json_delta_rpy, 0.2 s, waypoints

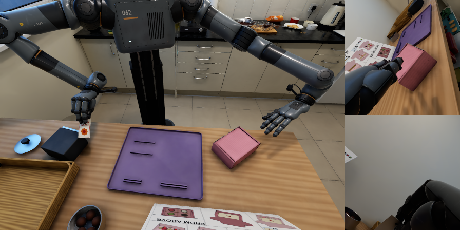R 388 -315 1017, 75 -25 -61, 59 -16 79, 0, tips 17 40 123, 24 55 124, 6 52 125, -13 42 60. L 596 471 940, 24 -14 -96, -17 97 -19, 28, tips 58 -103 74, 33 -142 96, 6 -153 101, -22 -144 97. Camera 884 -88 1481, -66 18 -73, 27 96 -1

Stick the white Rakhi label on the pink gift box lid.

{"right": {"position": {"x": 26.2, "y": 51.2, "z": 3.3}, "rotation": {"roll": -0.9, "pitch": -1.8, "yaw": 6.0}, "thumb": {"thumb_x": 0.0, "thumb_y": 3.1, "thumb_z": -1.0}, "index": {"index_x": 0.0, "index_y": -3.0, "index_z": -1.0}, "middle": {"middle_x": 0.0, "middle_y": -2.0, "middle_z": -1.0}, "ring": {"ring_x": 0.0, "ring_y": 0.0, "ring_z": -1.0}}, "left": {"position": {"x": -0.2, "y": 0.4, "z": -1.0}, "rotation": {"roll": 0.2, "pitch": 0.1, "yaw": 0.2}, "grip": 0.28, "thumb": {"thumb_x": -0.5, "thumb_y": 0.2, "thumb_z": 0.1}, "index": {"index_x": -0.2, "index_y": 0.3, "index_z": 0.3}, "ring": {"ring_x": -0.1, "ring_y": 0.0, "ring_z": 0.0}}}
